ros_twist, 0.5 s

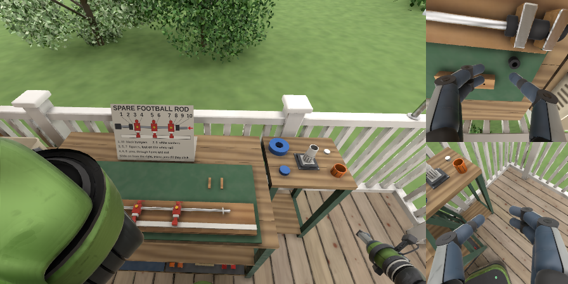R 500 -329 185, 68 -22 -70, -30 -95 0, 42, tips 0 -30 145, 12 29 147, -12 29 146. L 147 867 95, 11 11 -99, -47 88 5, 42, tips 0 30 145, 12 -29 146, -12 -29 146. Base. Head 29 47. Camera 101 39 837, 60 33 -73, 48 -88 0

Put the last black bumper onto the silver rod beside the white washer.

right_twist: {linear: {x: 0.000, y: 0.001, z: 0.000}, angular: {x: 0.00, y: 0.00, z: 0.00}}
right_gripper: {position: 0.043}
right_thumb: {thumb_x: 0.000, thumb_y: 0.000, thumb_z: 0.000}
right_index: {index_x: 0.000, index_y: 0.000, index_z: 0.000}
right_middle: {middle_x: 0.000, middle_y: 0.000, middle_z: 0.000}
left_twist: {linear: {x: -0.022, y: 0.052, z: -0.016}, angular: {x: -0.03, y: -0.08, z: 0.07}}
left_gripper: {position: 0.042}
left_thumb: {thumb_x: 0.000, thumb_y: 0.000, thumb_z: 0.000}
left_index: {index_x: 0.000, index_y: 0.000, index_z: 0.000}
left_middle: {middle_x: 0.000, middle_y: 0.000, middle_z: 0.000}
cmd_vel: {linear: {x: 0.000, y: 0.000}, angular: {z: 0.000}}
head: {pan: 0.00, tilt: 0.00}
